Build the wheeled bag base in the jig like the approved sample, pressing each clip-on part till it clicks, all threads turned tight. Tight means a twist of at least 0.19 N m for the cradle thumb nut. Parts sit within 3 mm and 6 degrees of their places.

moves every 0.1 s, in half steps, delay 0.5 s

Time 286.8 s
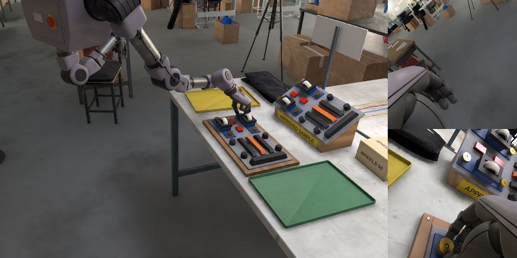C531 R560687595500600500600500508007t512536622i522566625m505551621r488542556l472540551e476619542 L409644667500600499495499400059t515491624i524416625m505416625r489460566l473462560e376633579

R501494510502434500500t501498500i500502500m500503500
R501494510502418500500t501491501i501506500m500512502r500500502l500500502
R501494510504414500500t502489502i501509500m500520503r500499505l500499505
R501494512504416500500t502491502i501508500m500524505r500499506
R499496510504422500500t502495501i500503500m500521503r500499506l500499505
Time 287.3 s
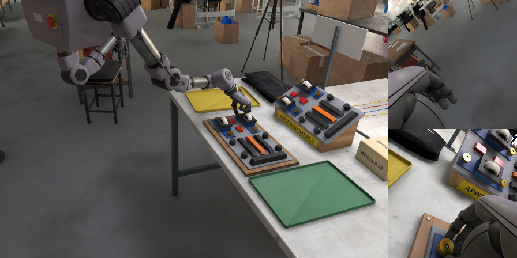C531 R560687596500600500600500509011t511534622i522568625m505553621r488541557l473539552e476620542 L409644667500600499495499400059t515491624i524416625m505416625r489460566l473462560e376633579

R500500502502450500500i500498500m500504502r500500504
R502500498502480500500i500496500m500496500r500500503
Ri500496500m500493500l500500501
Rt501499501i500496500
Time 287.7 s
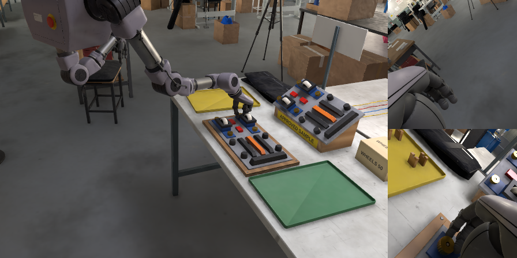C531 R561687595499600499581501558025t512528623i523574625m505560622r488541559l473539554e478622534 L409644667500600499495499400059t515491624i524416625m505416625r489460566l473462560e376633579

Ri500497500
hold
Rt500501500i500499500m500499500
Rt500505500i500496500m500496500
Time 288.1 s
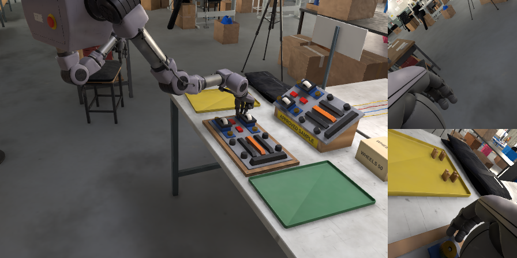C531 R561687597500600500554500584038t514523624i523576625m505575625r489540565l473538559e484620532 L409643667500600500495500400059t515491624i524416625m505416625r489460566l473462560e376633579

R502498500i500495500m500496500
Rt500505500i500495500m500495500
R502500500t500505500i500495500m500495500
R500502500t500505500i500495500
Rt500505500i500499500m500495500
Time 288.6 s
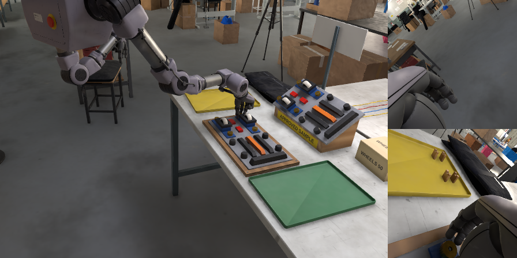C531 R561687597499600501554500584035t515522625i523572625m505571625r489540566l473538559e484620531 L409643667500600500495500400059t515491624i524416625m505416625r489460566l473462560e376633579

Rt500502500m500495500
Ri500498499m500499500
Rt502517494i499489497m500493497r500500499l500500499
Rt503530488i499483495m500488494r500500497l500500497
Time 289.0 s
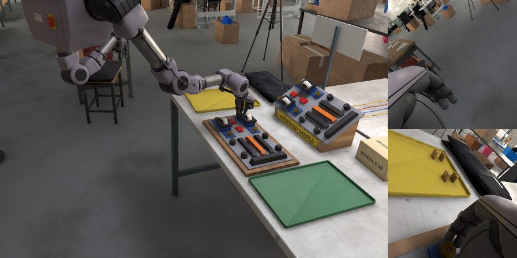C531 R561687597499600501554500584024t515528625i522567625m505566625r489540566l473538559e484620531 L409643667500600500495500400059t515491624i524416625m505416625r489460566l473462560e376633579

Rt504534484i498481493m500485492
R500500500500502500500t504532485r500500497
R500500500500514500500i498480493m500485493r500500497l500500498
R500500500500528500500l500500498
R500500500500536500500t507532486r500500497l500500498
R500500500500536500500t509536482i498479492m500483491r500501497l500501498
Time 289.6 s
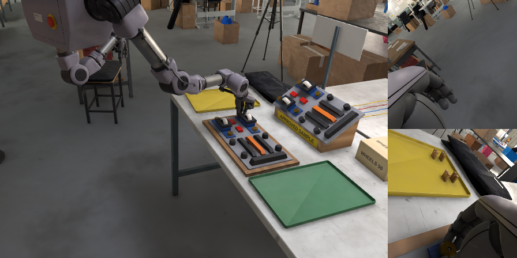C531 R561687597499600501554500584017t515532624i522565625m505562625r489540565l473538558e484620531 L409643667500600500495500400059t515491624i524416625m505416625r489460566l473462560e376633579

R500500498498536500500t511540479i498477491m500480490l500501498
R500500498498536500500t511544475i498476490m500478488r500501497l500501498
R502500500500536500500r500501498l500501498
R502500498500536500500t514544475r500501498
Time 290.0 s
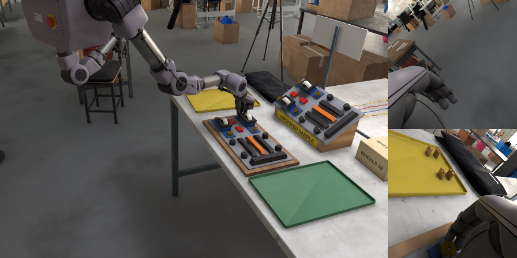C531 R561687597499600501562500578015t512533624i522564625m505562625r489540561l473538555e482621532 L409643667500600500495500400059t515491624i524416625m505416625r489460566l473462560e376633579

R502500496498536500500i498478491r500501499l500501499
R502500496498538500500t517544474r500501499l500501499
R500500498500538500500
R498500502500534500500t517544474i498476489m500481490
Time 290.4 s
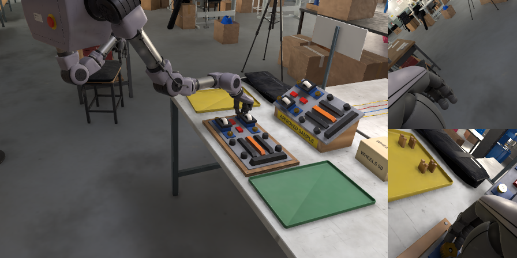C531 R561687597499600501581500559015t510533624i522563625m505563625r488541558l473539553e478622534 L409643668500600500495500400059t515491624i524416625m505416625r489460566l473462560e376633579

R498500502498524500500
R498500502498516502500
Rt515541475i498472487m500494497
R501498510502502500500t513538477m500497498
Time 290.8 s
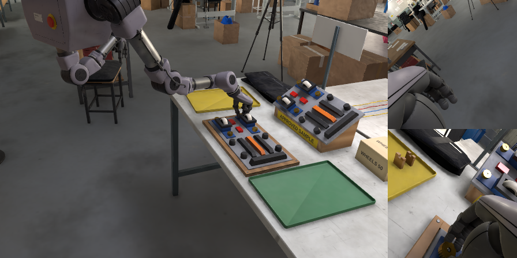C531 R561687596500600501593500536013t509534623i522563625m505560624r488543556l472540551e476622537 L410643667500600500495500400059t515491624i524416625m505416625r489460566l473462560e376633579

hold
hold
R501496512t508521491i499484495m500498499
Rt500501500i500500501m500500501
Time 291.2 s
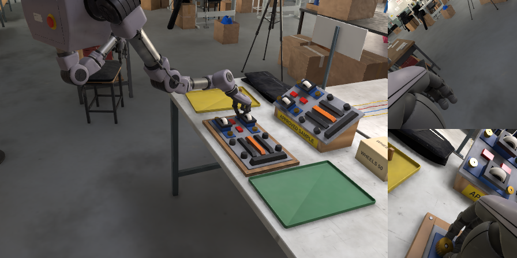C531 R561687595500600500598500518004t513537622i522566626m505547618r488543556l472540551e476621540 L409644667500600499495499400059t515491624i524416625m505416625r489460566l473462560e376633579

R501494512t500499500i500501500m500501500
R501496512502496502500
R501496510502470500500t501500499i500501499m500503500
R499496510502440500500
R499498508502426500500t502497500i500505500m500509503r500500501
R501496510502424500500t502490501i501507499m500522507r500498505l500499504
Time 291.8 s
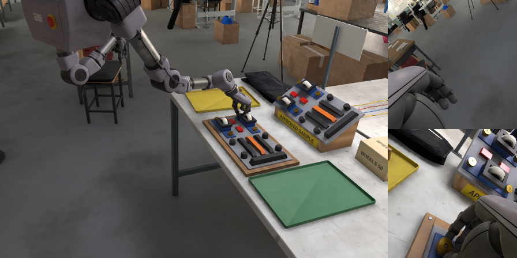C531 R561687595500600500599500517005t512536623i522567626m505546618r488543556l472540551e476621540 L409644667500600499495499400059t515491624i524416625m505416625r489460566l473462560e376633579

R501496510502424500500t502487501i501509499m500530509r500497506l501497505
R501494512504430500500t502491501i500505500m500536511r500497507l501498506
R501496514504454500500i500500501m500538510r500499505l500499505
R497504506i500496500m500519504r500500504
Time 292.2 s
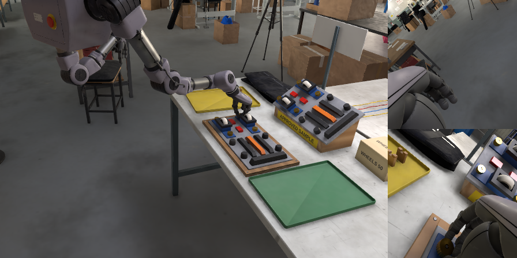C531 R561687596500600500593500538009t512534623i522569626m505546616r488543556l472540551e476622537 L409644667500600499495499400059t515491624i524416625m505416625r489460566l473462560e376633579

Rm500496500l500500502
Ri500496500m500488500l500500501
Ri500497500m500488499r500500501
hold
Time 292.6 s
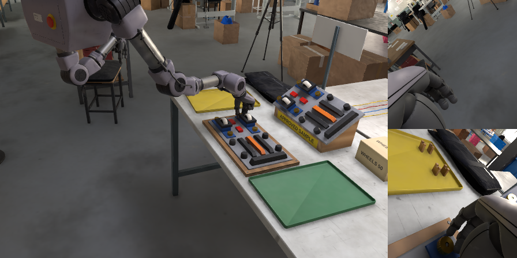C531 R561686596500600500560500580034t515523624i523578625m505566622r489540561l473538556e483621531 L410644667500600499495499400059t515491624i524416625m505416625r489460566l473462560e376633579

Ri500498500m500498500
R500500500500498500500t500503500i500495500m500497500
R500498502m500495500
R500500502t500503501i499494500m500495500
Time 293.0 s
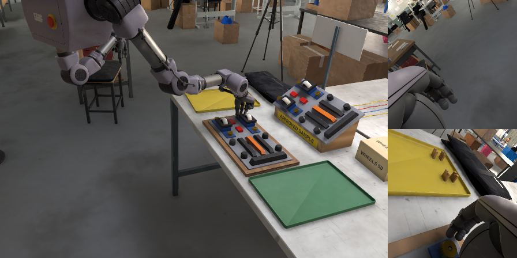C531 R561687596500600500554500584039t515522624i523574625m505578626r489540565l473538559e484620531 L409643667500600500495500400059t515491624i524416625m505416625r489460566l473462560e376633579

R498502500t500503500i499495500m500495500
R498502500t500504500i499495500m500495500
Rt500505500i500499500m500495500
Ri500500499m500495500
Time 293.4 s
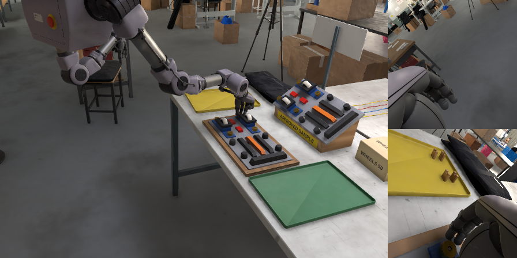C531 R561687596500600501554500584034t515522624i523570625m505572625r489540566l473538559e484620531 L409643667500600500495500400059t515491624i524416625m505416625r489460566l473462560e376633579

Rt500504500m500500499
Rt500500499i500498500m500498500
Rt501517495i499489498m500490496r500500499l500500499
Rt504533486i498480494m500481492r500500497l500500497
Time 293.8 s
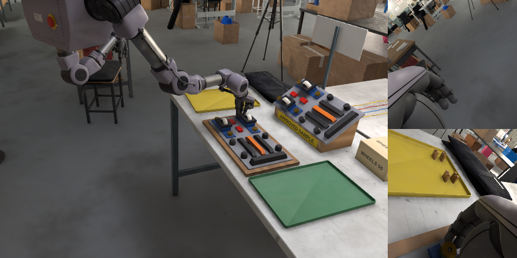C531 R561687597500600501554500584024t515526624i522565626m505565625r489540566l473538559e484620531 L409643667500600500495500400059t515491624i524416625m505416625r489460566l473462560e376633579

R500502498500502500500t506544476i498474489m500476487
R500502498500514500500t505540479i498477490m500478488r500500497
R498502500500528500500t504534484i498480492m500481490r500500497l500500498
R500500500500534500500t505537481i498478491m500479489l500500498
R500500498498536500500t507541477i498476490m500477487r500500497l500500498
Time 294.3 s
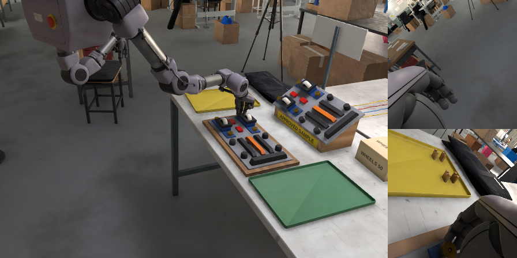C531 R561687597500600501554500584018t515531624i522564626m505563626r489540566l473538559e484620531 L409643668500600500495500400059t515491624i524416625m505416625r489460566l473462560e376633579

R500502498498536500500t509543476m500476487r500501497l500501498
R500502498500536500500l500501498
R500500498500536500500t512543476m500475486r500501497l500501498
R502500498498536500500t514543475r500501498l500501498
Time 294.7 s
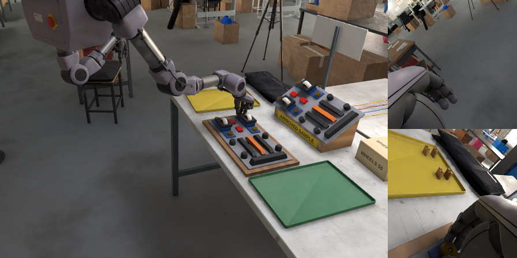C531 R560687597500600501565499576016t513532624i522563625m505562626r489540562l473538556e482621532 L409643668500600500495500400059t515491624i524416625m505416625r489460566l473462560e376633579

R502502496498536500500
R502500496500538500500
R502500496500538500500t518543475r500501499l500501499
R501500494498534500500
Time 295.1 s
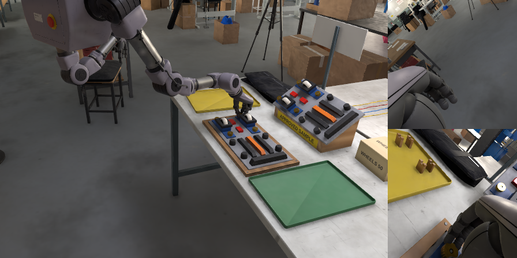C531 R560687597500600501582499557015t508532623i522561625m505563626r488541558l473539553e478622534 L409643668500600500495500400059t515491624i524416625m505416625r489460566l473462560e376633579

R501500494498526500500t520544475i498480491m500474486r500501499
R501502494498518500500
Rt521544474
hold
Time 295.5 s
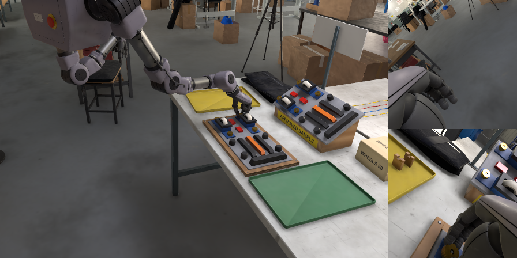C531 R560687598500600502594500533014t506533623i522560625m505563626r488542557l472539551e476622538 L409643668500600500495500400059t515491624i524416625m505416625r489460566l473462560e376633579

hold
R500500498t512525491i499489496m500486494
R500502500502502500500t499500500i500499500m500499500
Rt499500500i500501500m500501500
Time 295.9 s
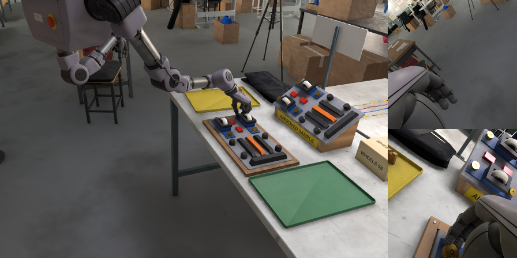C531 R560687598500600501598499519014t506532623i522560625m505563626r488543556l472540551e475620541 L409643668500600500495500400059t515491624i524416625m505416625r489460566l473462560e376633579

R500498498t500500499
R500488498i500502500m500501500
R500472496t501500500
R491444493t501496500i500504499m500504499r500500501
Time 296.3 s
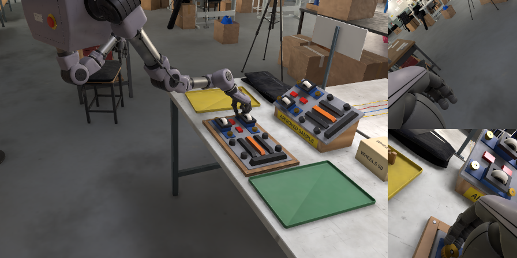C531 R560687598500600501598499519015t507531623i522560625m505563626r488543556l472540551e475620541 L409643668500600500495500400059t515491624i524416625m505416625r489460566l473462560e376633579

R481422486500498502500t504496501i500505500m500503499r500498505l500499504
R464414475t506494501i501508500m500506499r500497506l501497505
R450420462498498500500t506493501i501509501m500507500r500497507l501498506
R438426455t504491500i501511500m500509500r500499506l500499505
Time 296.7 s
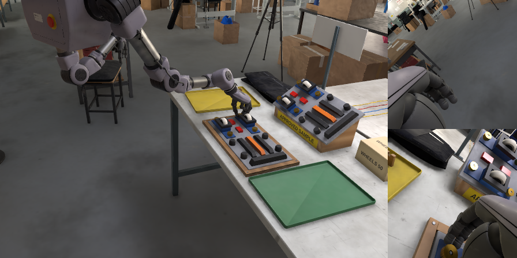C531 R560685598501600502598499518019t506530623i522563625m505566626r488543556l472540551e475621541 L409643667500600500495500400059t515491624i524416625m505416625r489460566l473462560e376633579

R433434452t503489500i501511500m500510500
R429436448498498502500l500500502
R427444446i500503500m500503500r500500501
R423446445
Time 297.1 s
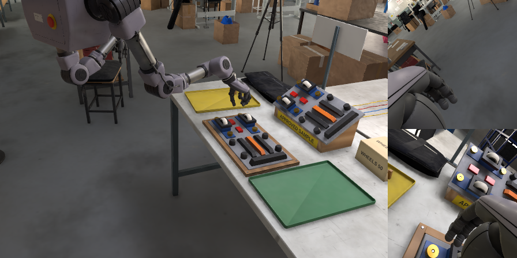C531 R555669593500600502598499519029t511525624i522569625m505570625r489540560l473538555e470625536 L410643667500600500495500400059t515491624i524416625m505416625r489460566l473462560e376633579

R427452446l500500501
R436460454
R451472466498498502500
R472486482
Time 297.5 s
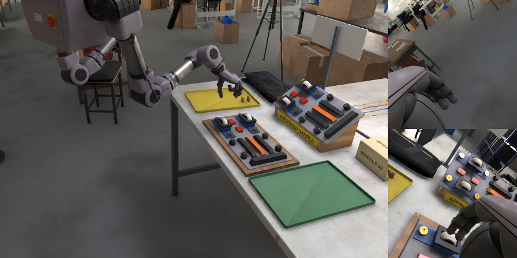C531 R540655582501600501598499520051t515514624i524580625m505581625r489540565l473538559e458630528 L409643667500600499495499400059t515491624i524416625m505416625r489460566l473462560e376633579

hold
R500500500
hold
hold
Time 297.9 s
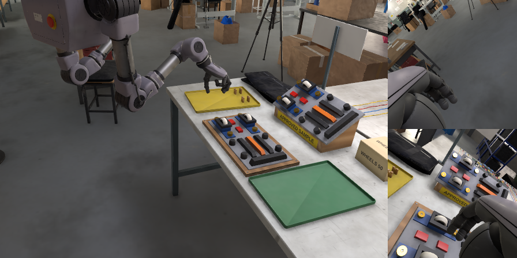C531 R526645571500600501598499520052t515513624i524580625m505580625r489540566l473538560e444633523 L409643667500600499495499400059t515491624i524416625m505416625r489460566l473462560e376633579

R500500500
hold
hold
hold
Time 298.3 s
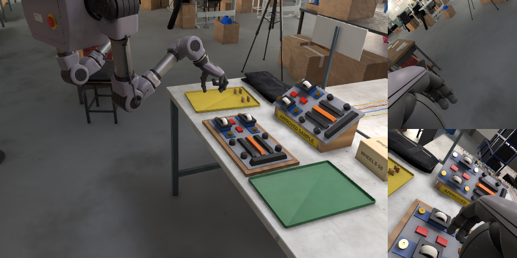C531 R524644570500600500598500520052t515513624i524580625m505580625r489540566l473538560e441633523 L409643667500600500495500400059t515491624i524416625m505416625r489460566l473462560e376633579

hold
hold
hold
hold
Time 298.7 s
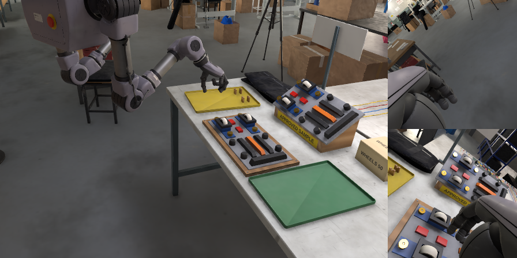C531 R524644570500600500598500520052t515513624i524580625m505580625r489540566l473538560e441633523 L409643667500600500495500400059t515491624i524416625m505416625r489460566l473462560e376633579

hold
hold
hold
hold
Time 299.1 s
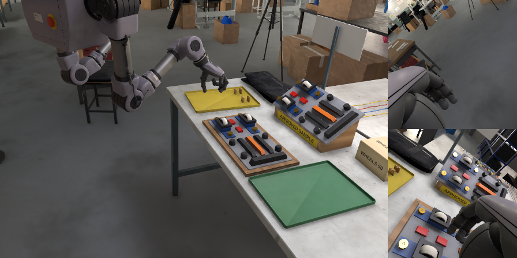C531 R524644570500600500598500520052t515513624i524580625m505580625r489540566l473538560e441633523 L409643667500600500495500400059t515491624i524416625m505416625r489460566l473462560e376633579

done
